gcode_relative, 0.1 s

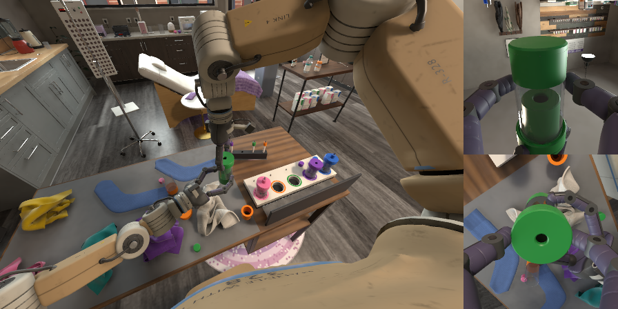R 403 -133 1150, -1 -3 -100, -84 54 -1, 51, tips 0 -33 145, 0 34 146. L 403 -130 1077, 34 -94 0, 94 34 -1, 42, tips 0 29 145, 0 -30 146. Base. Head -22 46. Camera 91 -30 1508, 64 -26 -72, -38 -93 0

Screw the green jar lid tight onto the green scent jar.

T1 G91 G1 X-0.4 Y0.3 Z0.3 A0.0 B0.0 C-12.2 S36.2
T2 G91 G1 X0.0 Y0.0 Z0.0 A0.0 B0.0 C0.0 S27.5
